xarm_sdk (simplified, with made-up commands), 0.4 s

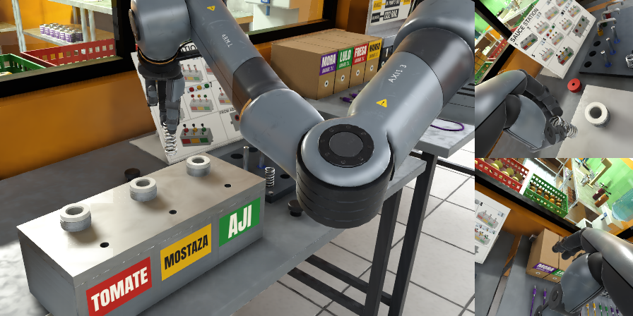R 432 -396 466, -1 0 -100, 90 -43 -1, 96, tips 17 -13 122, 29 106 123, 6 107 125, -18 107 121. L 484 322 234, 0 0 -100, -71 70 0, 14, tips 17 -31 124, 25 -60 125, 6 -62 125, -14 -43 56. Base. Camera -67 907 543, 51 -74 -43, -82 -58 3
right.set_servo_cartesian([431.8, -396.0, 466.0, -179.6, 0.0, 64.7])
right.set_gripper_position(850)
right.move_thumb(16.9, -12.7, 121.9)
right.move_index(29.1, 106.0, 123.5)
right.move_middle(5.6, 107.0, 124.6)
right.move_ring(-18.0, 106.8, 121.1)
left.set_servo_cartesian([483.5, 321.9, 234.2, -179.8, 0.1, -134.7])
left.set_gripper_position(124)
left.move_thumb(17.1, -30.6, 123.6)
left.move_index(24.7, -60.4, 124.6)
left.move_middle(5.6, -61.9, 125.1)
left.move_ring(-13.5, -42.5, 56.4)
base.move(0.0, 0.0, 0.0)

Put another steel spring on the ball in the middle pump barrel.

right.set_servo_cartesian([431.6, -396.2, 466.0, -179.6, 0.0, 64.7])
left.set_servo_cartesian([477.7, 397.1, 229.8, -180.1, 0.3, -127.8])
left.set_gripper_position(1)
left.move_thumb(17.9, -41.4, 120.6)
left.move_index(24.7, -55.5, 123.0)
left.move_middle(5.6, -54.2, 122.3)
left.move_ring(-13.4, -42.6, 56.3)
